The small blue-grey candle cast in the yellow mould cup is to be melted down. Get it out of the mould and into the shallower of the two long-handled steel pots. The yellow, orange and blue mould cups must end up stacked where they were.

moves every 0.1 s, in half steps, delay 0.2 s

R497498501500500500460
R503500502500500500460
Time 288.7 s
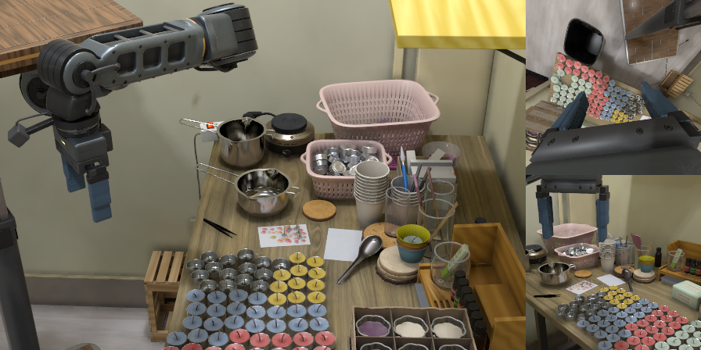C532 R426683515500600500447500585094e480640586

R515502507500502500460
R531506514503504499500
R548510522503506499460
R569516529503510499460
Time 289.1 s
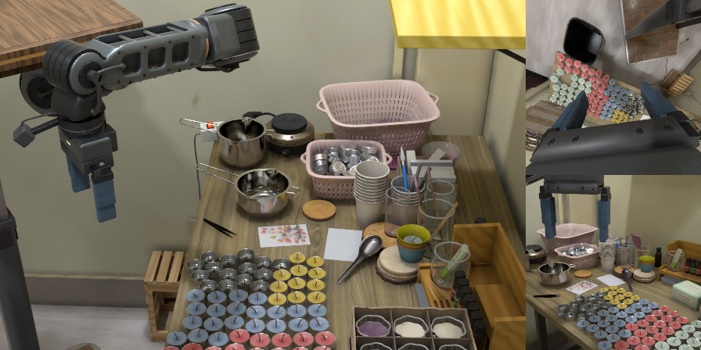C532 R429683516500600500448499585088e481641587

R585520537504512500460
R593522539504512500460
R595524540504512500460e521516573
R596524541504514500465e515502576
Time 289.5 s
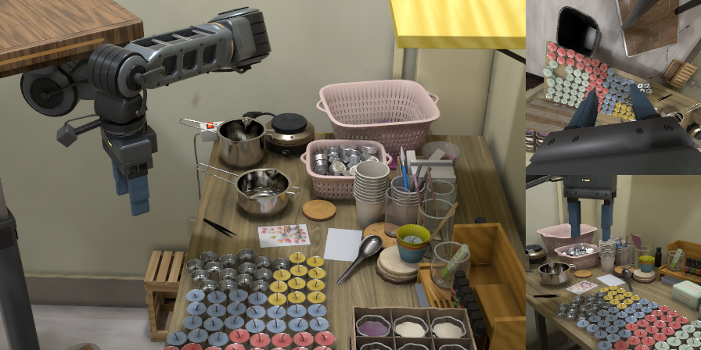C532 R448688525499600504455497589048e488648601

R598522542504514500500
R596524541504512500500e511518563
R596524541504512500500e502496559
R596522541505514499500e500496554
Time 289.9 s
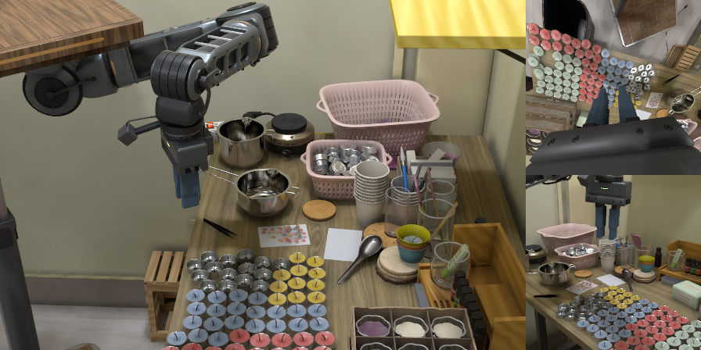C532 R469694534499600507464493593013e490650616

R596522541505514499500e503512549
R597524540504512500500
R599524541504512500500e499502537
R596522541504514500500e496490530
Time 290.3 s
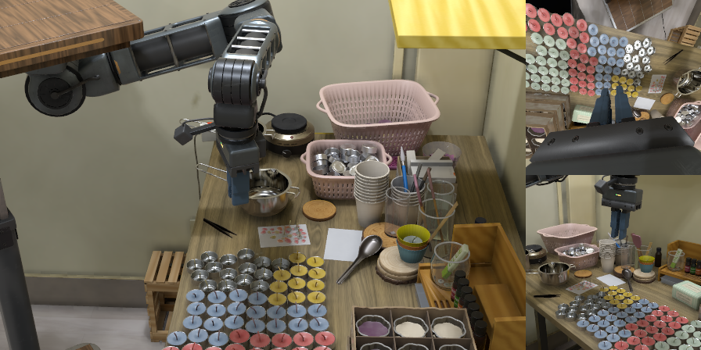C532 R490700543499599510473490596013e491652627

R596520541505514499500e498500522
R596522541504512500500e502514515
R597524540504512500500e503522514
R597522540504514498500
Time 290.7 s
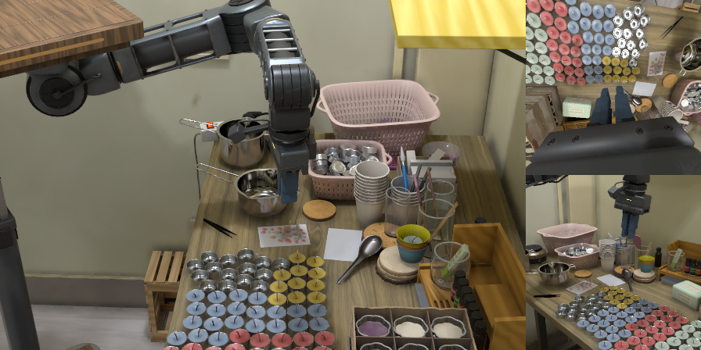C532 R512706552499599514483486598013e490653632

R597522540504514498500
R596522541504514500500
R596524541504514500500
R597522540505512499500
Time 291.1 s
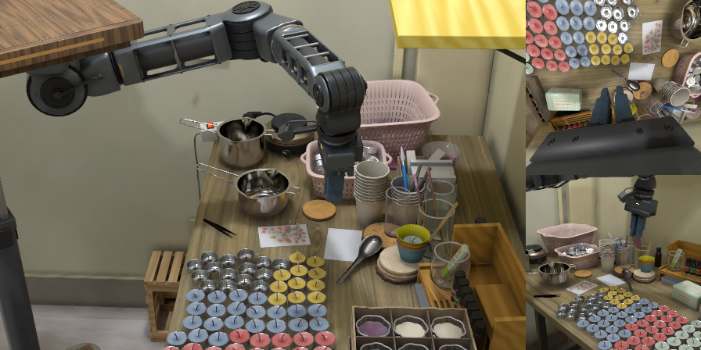C532 R530710561500599516492484598013e491656632

R597522540505512499500
R596526539505514499500
R592536537503514499500
R580550529503510499500
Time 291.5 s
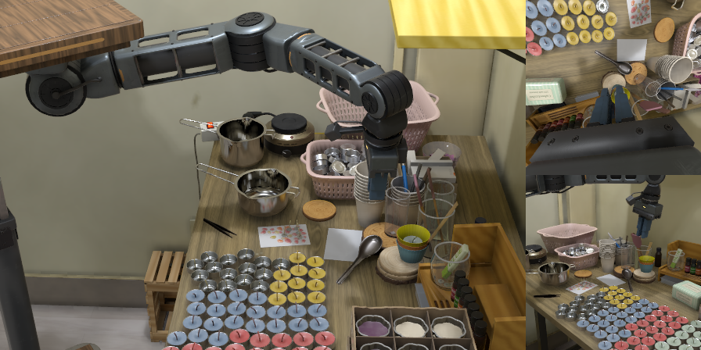C532 R552716570500598520501480598013e492660628

R563562524504508498500
R541564513
R524560507501504498500
R509548501
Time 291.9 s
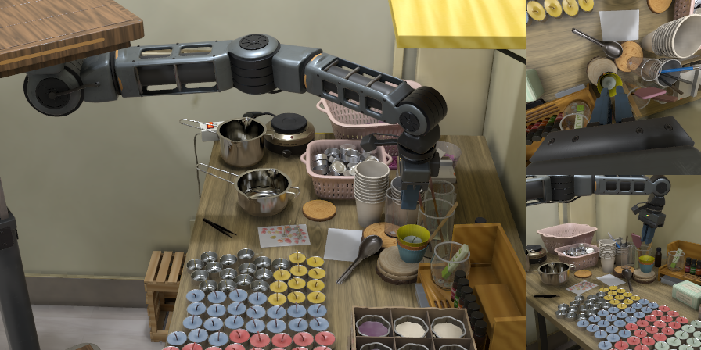C532 R569730577502597522509478597013e493670616

R501530498
R498512499
hold
R497498501
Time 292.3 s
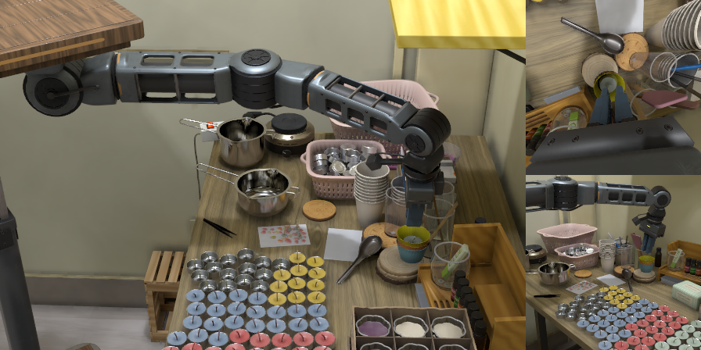C532 R570738577502597522510477597013e494674614

hold
hold
R498496499
R498498499
R499504497
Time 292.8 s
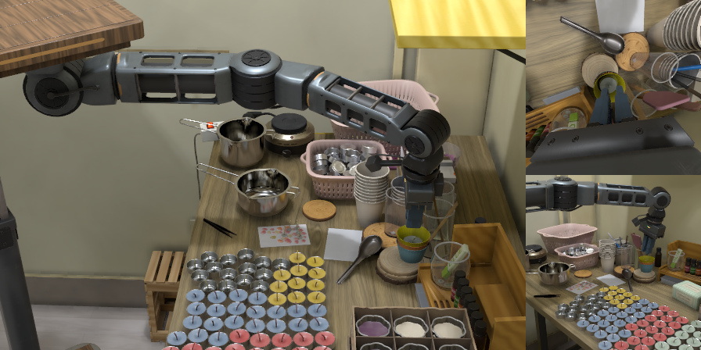C532 R570738578502597522510478597013e494675614

R499514497
R499524497
R499528497
R499524497
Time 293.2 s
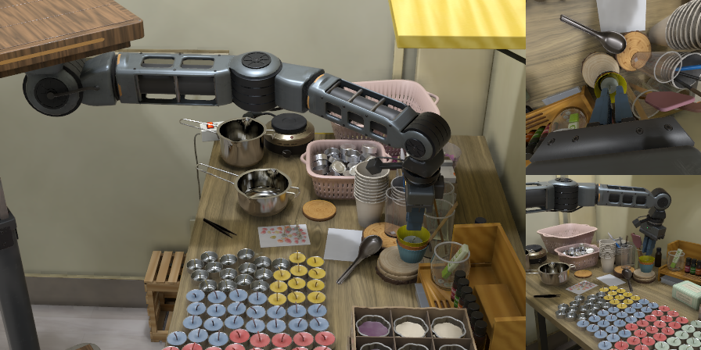C532 R570740577502597522510478597013e493676613

R498520499
R497514501
R497508501
hold
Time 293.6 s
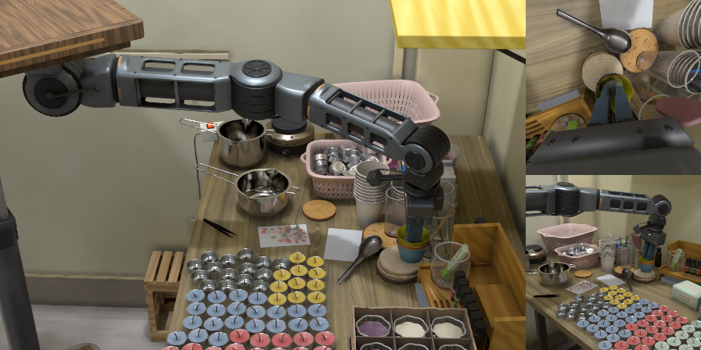C532 R571747577502597522510478597013e493680612

hold
R497496501500500500487
hold
hold
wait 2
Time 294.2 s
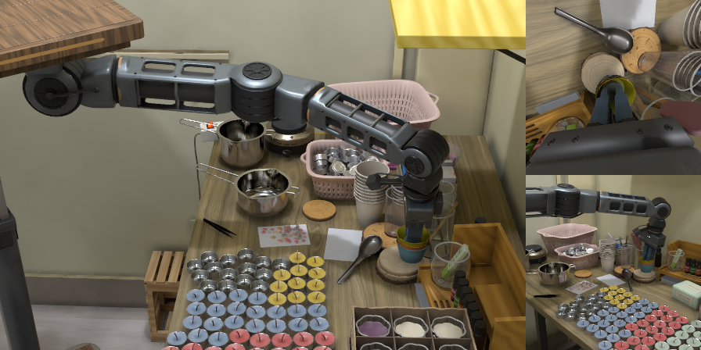C532 R571748577502597522510478597013e493680612

hold
hold
hold
hold
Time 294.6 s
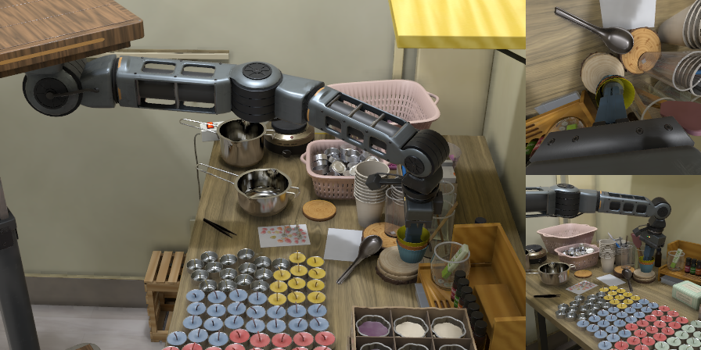C532 R570748577502597522510478597001e493680612

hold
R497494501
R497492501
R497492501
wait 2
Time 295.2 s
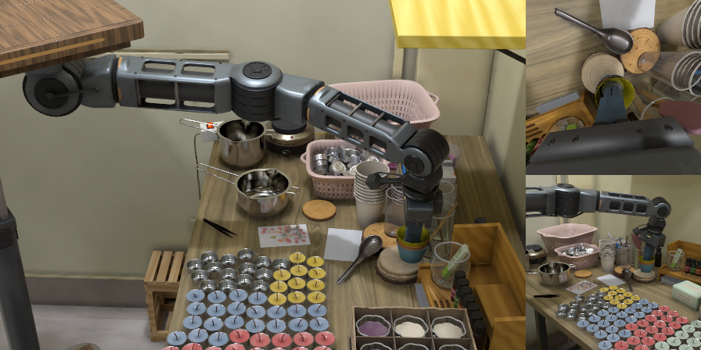C532 R570747577502597522510478597001e493680612

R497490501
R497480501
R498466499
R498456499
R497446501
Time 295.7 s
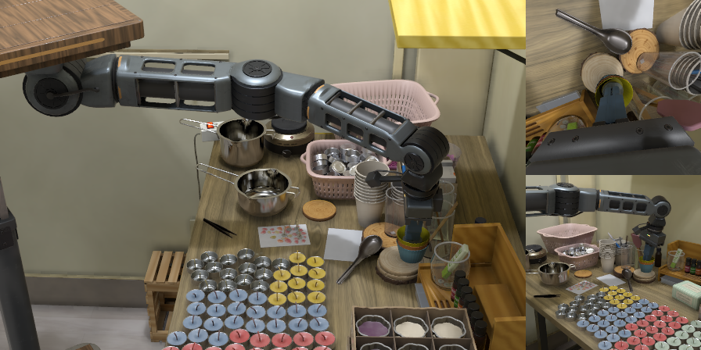C532 R570746577502597522510478597001e493679612

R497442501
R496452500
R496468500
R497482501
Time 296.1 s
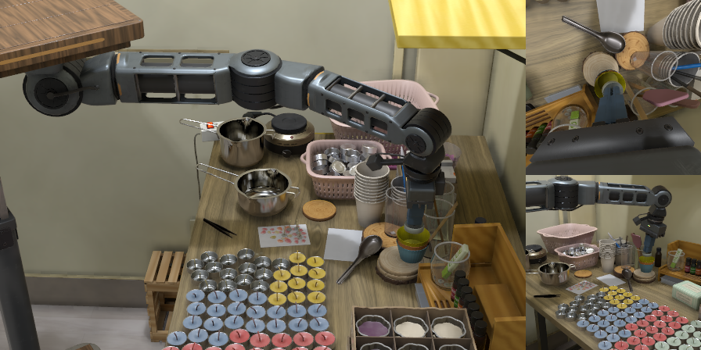C532 R570736577502597522510478597002e493673613

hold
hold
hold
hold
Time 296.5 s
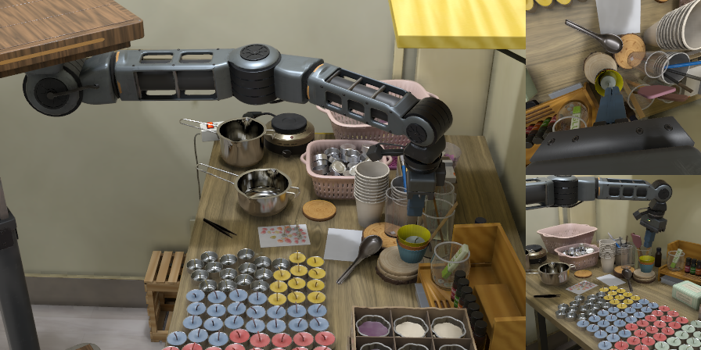C532 R570732577502597522510478597000e493671613

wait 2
R498502499500504500513
R500510500500508500500
R500522500500512500500
R500532500500514500500
R500538500500514500500
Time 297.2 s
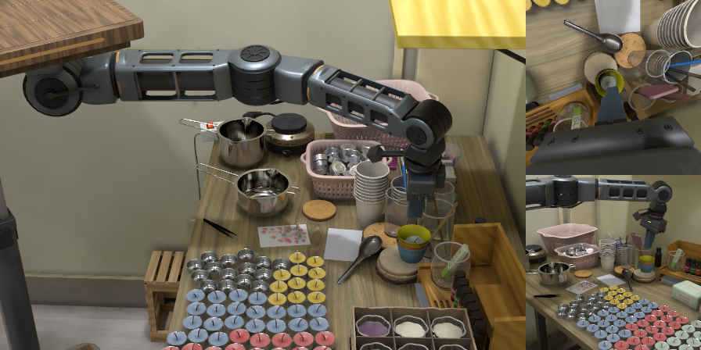C532 R571734577503597522513478597000e493673613

R503536499499512497500
R500530500501510498500
R497522501500506500500
R498518499
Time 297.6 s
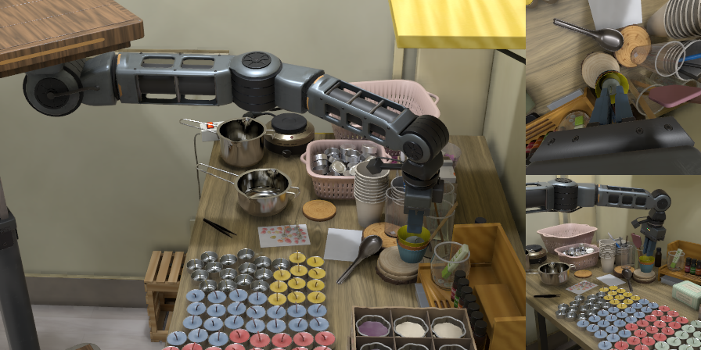C532 R571741576505597522522478595013e494676614

R499516502
R498510499
R497504501
hold
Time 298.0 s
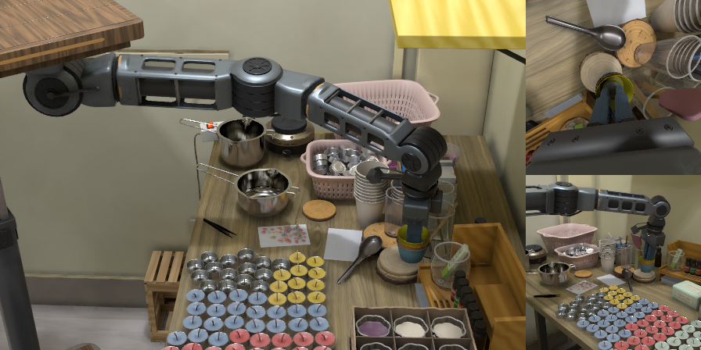C532 R571747576505597522524478594013e494679614

R497498501
hold
R498496499500500500487
hold
